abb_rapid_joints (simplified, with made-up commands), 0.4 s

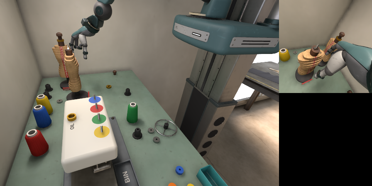R joints 28 45 118 -22 23, 547 -228 239, 19 17 -97, 69 -72 1, 52, tips 15 0 125, 15 89 124, 6 43 74. Torso joints 867. Base. Camera 465 510 478, -27 -79 -54, -96 28 7
MoveAbsJ [28.0,45.1,117.6,-22.5,23.4], v10, fine, tool0;
g_MoveTo 51.5;
Set_thumb [15.1,-0.3,125.0];
Set_index [15.1,89.3,123.9];
Set_middle [5.9,43.3,74.3];
Set_torso [866.7];
Set_base [0.0,0.0,0.0];

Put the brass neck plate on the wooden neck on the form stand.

MoveAbsJ [34.7,60.4,116.0,-35.5,19.2], v400, fine, tool0;
g_MoveTo 30.9;
Set_thumb [15.4,15.9,106.9];
Set_index [16.1,78.2,107.9];
Set_middle [5.8,43.4,73.8];
Set_base [-0.1,0.0,0.0];
